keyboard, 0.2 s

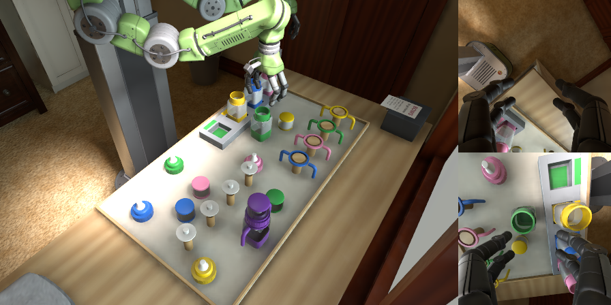R 109 608 840, 0 100 1, -69 0 73, 72, tips 18 -44 146, 18 44 147, -18 44 147, -18 -44 146. L 208 619 1254, 0 100 0, 99 0 15, 66, tips 18 41 146, 18 -41 146, -18 -41 146, -18 41 146. Base. Camera 760, 0 72 69, 100 0 0

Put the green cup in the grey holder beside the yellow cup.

R> a4 f10 s23 e1
